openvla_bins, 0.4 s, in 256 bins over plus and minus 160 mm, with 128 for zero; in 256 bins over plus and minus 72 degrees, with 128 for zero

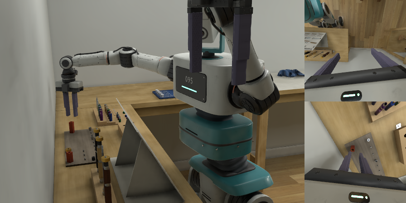R -402 61 1771, 3 97 26, 95 6 -32, 32. L 119 -57 669, 2 96 26, 42 23 -88, 128. Base. Camera 635, -2 -96 -27

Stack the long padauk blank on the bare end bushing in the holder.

125 138 139 129 124 127 57 128 128 128 128 128 128 255 128 128 128
